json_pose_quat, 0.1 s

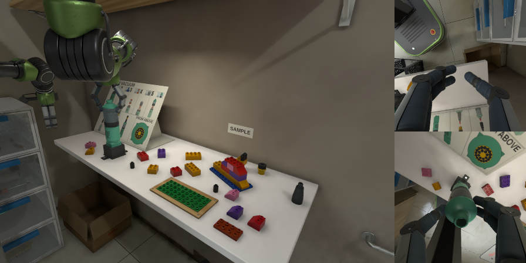R 407 -22 197, 0 0 -100, 28 -96 0, 47, tips 0 -32 145, 12 31 146, -12 33 146. L 399 276 102, 0 0 -100, 63 77 0, 15, tips 0 17 146, 12 -16 147, -12 -16 147. Base. Camera -256 -548 380, 91 24 -32, 27 -96 3
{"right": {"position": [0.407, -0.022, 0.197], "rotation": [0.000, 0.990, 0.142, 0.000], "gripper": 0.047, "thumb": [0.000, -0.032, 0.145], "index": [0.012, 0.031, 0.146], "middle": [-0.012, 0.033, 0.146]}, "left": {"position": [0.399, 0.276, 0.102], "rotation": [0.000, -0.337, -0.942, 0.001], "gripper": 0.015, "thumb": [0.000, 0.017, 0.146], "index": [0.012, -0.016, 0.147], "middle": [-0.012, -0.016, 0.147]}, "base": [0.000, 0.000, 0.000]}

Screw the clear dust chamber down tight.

{"right": {"rotation": [0.000, 0.996, -0.089, 0.000], "gripper": 0.029, "thumb": [0.000, -0.004, 0.135], "index": [0.012, 0.010, 0.140], "middle": [-0.012, 0.011, 0.140]}, "left": {"gripper": 0.016, "index": [0.012, -0.015, 0.147], "middle": [-0.012, -0.017, 0.147]}}
